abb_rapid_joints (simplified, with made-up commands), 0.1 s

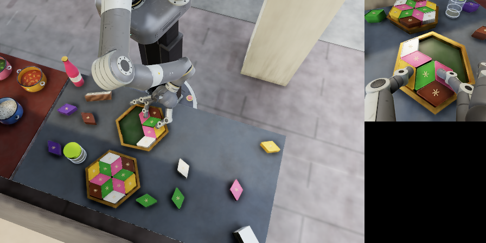R joints -34 90 37 127 92 -119 132, 283 270 862, 72 -7 -69, -10 -99 0, 54, tips 0 -40 176, 30 119 162, 0 38 179, -30 119 162. Torso joints 970. Camera 628 681 2034, -33 -23 -92, -60 80 2
MoveAbsJ [-34.0,90.0,37.0,126.9,92.5,-119.0,131.5], v10, fine, tool0;
g_MoveTo 54.0;
Set_thumb [0.0,-39.6,175.9];
Set_index [30.3,118.7,162.1];
Set_middle [0.0,37.7,178.6];
Set_ring [-30.3,118.8,162.0];
Set_torso [970.0];

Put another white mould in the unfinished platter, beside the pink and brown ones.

MoveAbsJ [-33.4,89.7,37.7,127.6,93.1,-119.8,131.7], v30, fine, tool0;
g_MoveTo 55.1;
Set_thumb [0.0,-39.4,176.0];
Set_index [30.3,123.1,158.2];
Set_middle [0.0,37.8,178.6];
Set_ring [-30.3,123.2,158.2];
Set_torso [971.2];
